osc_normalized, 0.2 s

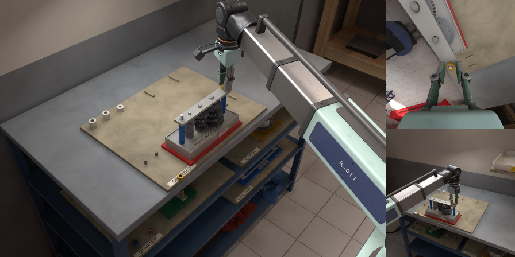R 702 -238 164, 0 0 -100, 91 -41 0, 24. Base. Camera 125 540 826, 50 -55 -66, -73 -68 1

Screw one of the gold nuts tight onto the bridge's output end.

[0.000, 0.000, 0.000, 0.000, -0.001, 0.634, 0.49, 0.000, 0.000, 0.000]
